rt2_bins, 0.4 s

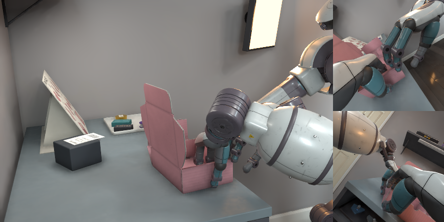R 665 257 917, 63 22 -75, 69 28 66, 49, tips 22 26 152, 30 92 154, 6 99 154. L 753 272 885, 1 -9 -100, -15 98 -9, 9, tips 21 -44 153, 31 -74 154, 5 -73 154. Base. Camera 1026 1145 1283, -18 -96 -22, -98 19 -5

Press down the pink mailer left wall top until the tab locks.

0 121 100 162 125 128 149 146 128 125 129 128 130 128 128 128 128 128 128 128 128 128 128 238 128 128 128 127 128 128 128 128 128 128 128 128
